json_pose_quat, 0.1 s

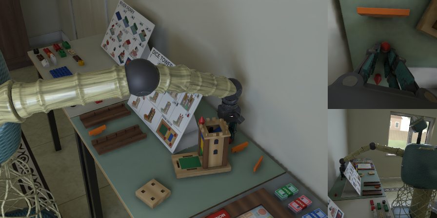R 976 -246 24, 0 0 -100, -99 14 0, 21. Base. Camera 217 -1400 1140, 31 75 -58, 92 -39 -2
{"arm": {"position": [0.976, -0.246, 0.024], "rotation": [0.001, 0.654, -0.757, 0.002], "gripper": 0.021}, "base": [0.000, 0.000, 0.000]}

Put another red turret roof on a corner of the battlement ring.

{"arm": {"gripper": 0.000}}
